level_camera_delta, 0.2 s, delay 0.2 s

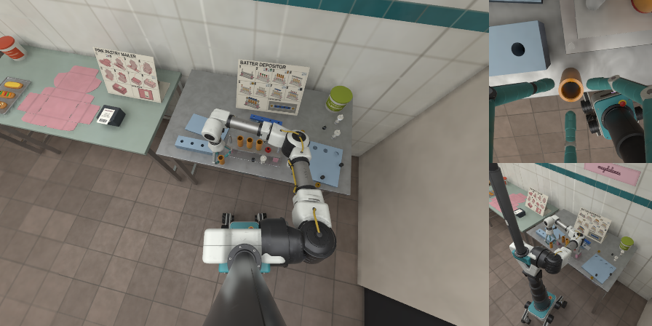R -140 1008 429, 0 100 0, 65 0 -76, 48, tips 0 -31 200, 27 15 199, -26 15 199. Base. Head 0 69. Camera 1095, 0 93 36, 100 0 0

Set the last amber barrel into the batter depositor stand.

R500520501500500500501t500500500i500500500m500500499 B500500500
